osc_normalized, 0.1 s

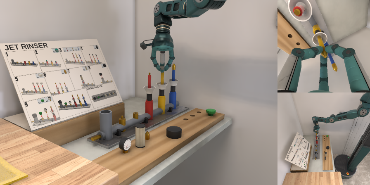R 648 13 198, 21 -16 -97, 79 -55 26, 9, tips 0 -11 150, 11 6 150, -13 7 151. Base. Camera -293 674 382, 84 -48 -25, -50 -87 0

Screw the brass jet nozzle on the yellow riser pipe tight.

[0.002, 0.001, 0.000, -0.006, 0.002, -0.337, 0.66, 0.000, 0.000, 0.000, 0.000, 0.000, 0.000, 0.000, 0.000, 0.000, 0.000, 0.000, 0.000]
